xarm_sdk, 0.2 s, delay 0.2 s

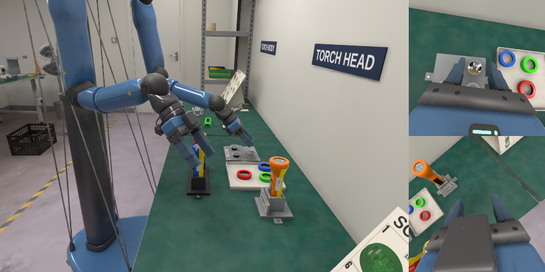R 529 -327 220, 65 -16 -74, -23 -97 0, 66. L 600 170 84, 67 15 -73, 22 -98 0, 53. Base. Camera 702 -914 511, -26 90 -36, 96 28 2
right.set_servo_cartesian([528.7, -326.8, 219.5, -179.9, -42.0, -13.6])
right.set_gripper_position(598)
left.set_servo_cartesian([600.2, 170.3, 83.9, 179.7, -42.9, 12.8])
left.set_gripper_position(477)
base.move(0.0, 0.0, 0.0)

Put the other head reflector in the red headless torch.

right.set_servo_cartesian([528.9, -326.7, 219.4, -179.9, -42.0, -13.6])
left.set_servo_cartesian([606.1, 170.7, 67.1, 179.8, -42.9, 12.7])
base.move(-0.2, 0.0, 0.0)
